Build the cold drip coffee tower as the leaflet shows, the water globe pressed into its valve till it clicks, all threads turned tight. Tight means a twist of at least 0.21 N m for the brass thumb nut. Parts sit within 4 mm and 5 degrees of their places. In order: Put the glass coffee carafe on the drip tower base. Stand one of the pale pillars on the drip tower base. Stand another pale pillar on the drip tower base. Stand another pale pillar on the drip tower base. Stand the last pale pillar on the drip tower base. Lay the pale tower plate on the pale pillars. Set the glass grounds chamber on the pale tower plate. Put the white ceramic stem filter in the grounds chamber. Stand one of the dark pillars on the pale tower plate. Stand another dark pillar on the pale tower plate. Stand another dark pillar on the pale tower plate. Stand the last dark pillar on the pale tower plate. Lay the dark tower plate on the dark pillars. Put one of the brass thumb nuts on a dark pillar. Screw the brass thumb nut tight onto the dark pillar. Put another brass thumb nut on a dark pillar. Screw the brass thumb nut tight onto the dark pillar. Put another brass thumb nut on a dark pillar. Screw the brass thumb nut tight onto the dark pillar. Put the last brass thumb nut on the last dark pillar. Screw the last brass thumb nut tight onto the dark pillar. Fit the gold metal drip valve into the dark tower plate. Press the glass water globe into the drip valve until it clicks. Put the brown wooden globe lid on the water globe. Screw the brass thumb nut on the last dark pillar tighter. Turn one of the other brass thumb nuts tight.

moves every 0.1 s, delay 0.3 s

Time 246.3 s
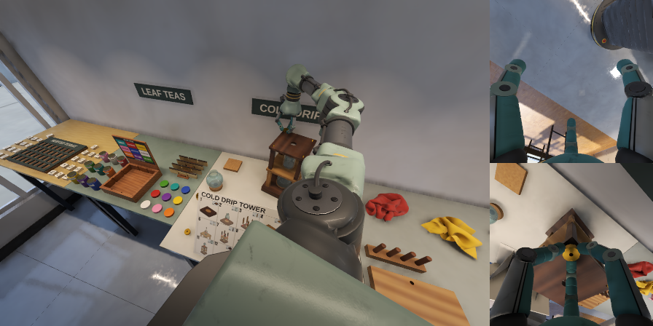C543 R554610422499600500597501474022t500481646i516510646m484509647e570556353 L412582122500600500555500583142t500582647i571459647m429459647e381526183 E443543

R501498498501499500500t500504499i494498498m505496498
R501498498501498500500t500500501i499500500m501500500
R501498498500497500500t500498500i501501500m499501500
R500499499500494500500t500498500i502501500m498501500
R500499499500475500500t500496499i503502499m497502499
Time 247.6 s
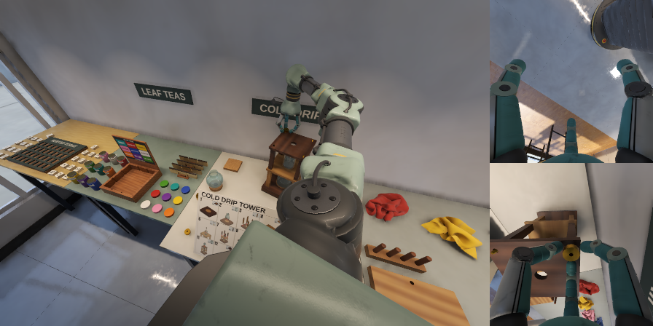C543 R554610422500600500586500552033t500476646i521512646m478513646e570556353 L412582122500600500555500583142t500582647i571459647m429459647e382526183 E443543

R500499498500424500500
R500498499500424500500
R500498498500424500500
R500498498500424501500
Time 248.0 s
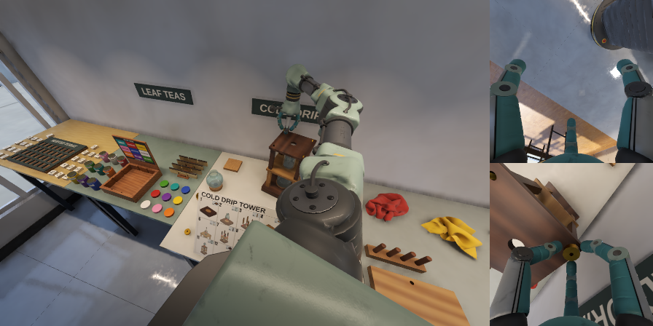C543 R554610422500600499517501599034t500475646i522513646m478513646e569556353 L412582122500600500555500583142t500582647i571459647m429459647e382526183 E443543

R501498498500424501500
R501498498500424500500
R501498499500423500500
R500498498500423500500
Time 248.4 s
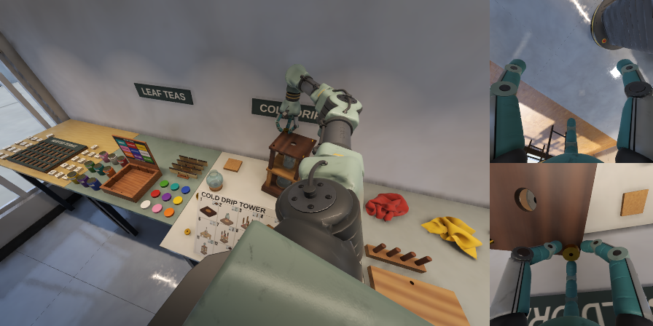C543 R554610422500600499437501578035t500475646i522513646m478513646e569556353 L412582122500600500555500583142t500582647i571459647m429459647e382526183 E443543

R500499498500424500500
R500499498500424500500
R501498498501424500500t500504500i497498500m503498500
R501498498501423500500i496498500m504498500
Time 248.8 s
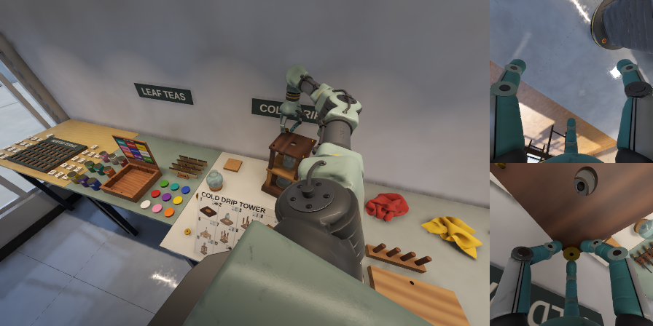C543 R554610422500600499400500504035t500475646i522513646m478513646e569556353 L412582122500600500555500583142t500582647i571459647m429459647e381526183 E443543

R501498498500427500500t500505500m504498500
R500498498500448500500t500505500i496498500m504498500
Rt500504500i496498500m504497500
Rt500499500i496498500m502499500
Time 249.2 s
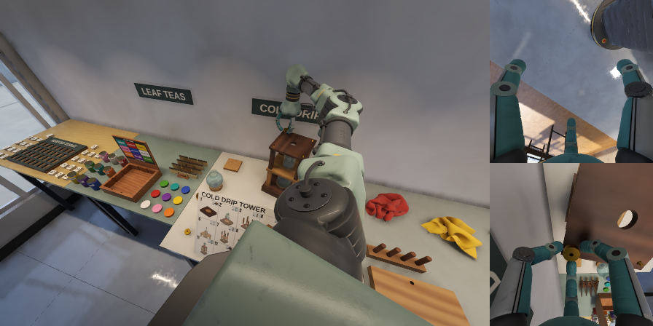C543 R554610422500600500431500428030t500478646i520511646m480512646e570556353 L412582122500600500555500583142t500582647i571459647m429459647e382526183 E443543

R500498499500502500500t500501499i499499499m502499499
R500499499500524500500t500505498i495497497m507497497
R500499499500547500500t500509497i491495496m510495495
R500499498500564500500t500507497i493496496m508495496
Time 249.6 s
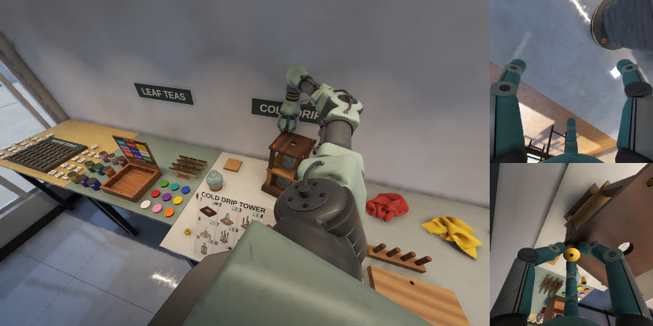C543 R554610422501600500469500405024t500480647i517510647m482510647e570556353 L412582122500600500555500583142t500582647i571459647m429459647e382526183 E443543

R501498498500572500500t500505498i492497497
R501498498500575500500t500505498
R501498498500576500500t500506498i491497497m507494497
R500498498500577500500i490497496m508493496
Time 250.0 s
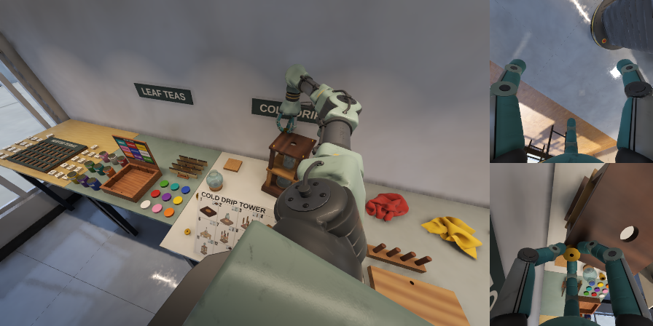C543 R554610422500600500435500424022t500482646i517509646m484511646e569557353 L412582122500600500555500583142t500582647i571459647m429459647e382526183 E443543

R500498498500577500500t500508497i489496495m509492495
R501498498500577500500i489496495m510492495
R501498498500576500500
R501498498500576500500
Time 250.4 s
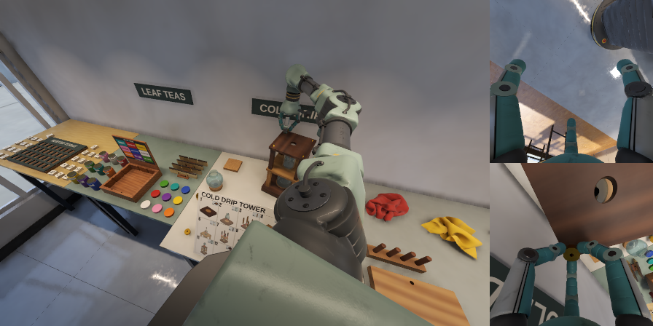C543 R554610422500600499400500498022t500482646i517509646m483510646e569557353 L412582122500600500555500583142t500582647i571459647m429459647e382526183 E443543

R500498498500576500500
R500498498500577500500t500507497i490497496m509493495
R500498498500577500500t500508496i489496495m510492494
R500498498500577500500
